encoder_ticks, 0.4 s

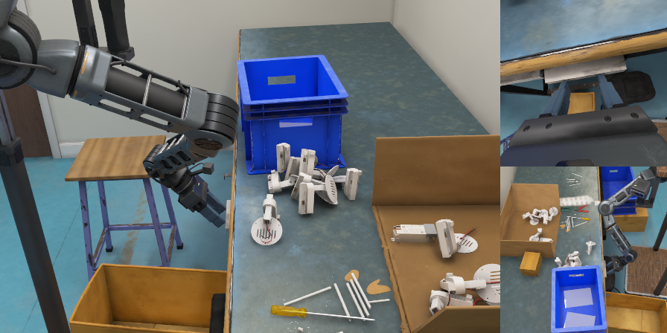R joints -22 64 -131 96 -156 86 140, 559 393 38, 62 10 -78, 15 -99 0, 54. Torso joints 418. Camera 867 -854 881, -15 87 -48, 99 14 -5
1797,2772,558,3141,278,3024,3641,54,418

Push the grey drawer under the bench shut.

1802,2779,553,3130,273,3011,3631,54,418
